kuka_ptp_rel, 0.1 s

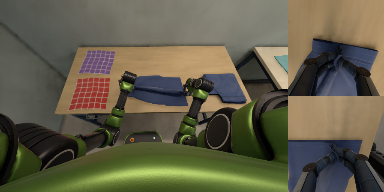R joints 26 -7 124 20 -82 151, 435 -355 889, 0 0 -100, -99 -10 0, 0, tips 0 -8 145, 12 7 146, -12 8 147. L joints -23 7 104 -19 -76 -152, 533 63 865, 0 0 -100, 99 11 0, 1, tips 0 10 145, 12 -8 146, -12 -8 146. Torso joints 628. Base. Camera 94 -6 1611, 42 -3 -91, -8 -100 0

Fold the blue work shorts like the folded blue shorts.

R: PTP_REL {A1 0.53, A2 -1.18, A3 -0.36, A4 0.40, A5 1.25, A6 -1.03}
L: PTP_REL {A1 -0.03, A2 -0.16, A3 -0.16, A4 -0.04, A5 0.29, A6 0.13}
L: GRIP(0.0)
